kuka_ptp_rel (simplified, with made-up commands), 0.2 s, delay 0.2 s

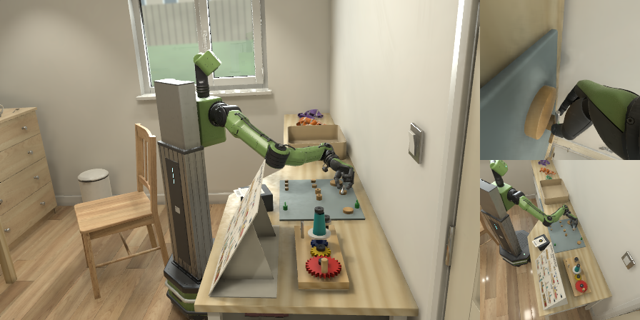R joints -7 67 91 -104 29, 276 -687 30, -76 -49 -43, 54 -84 0, 10, tips 15 29 125, 15 65 126, 6 43 74, -10 40 66. Torso joints 546. Base. Camera -1055 -1704 737, 58 75 -32, 78 -62 -6

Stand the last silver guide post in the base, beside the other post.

GRIP(3.1)
SET_thumb({thumb_x -0.2, thumb_y 5.5, thumb_z 0.0})
SET_index({index_x 1.3, index_y -5.5, index_z 0.0})
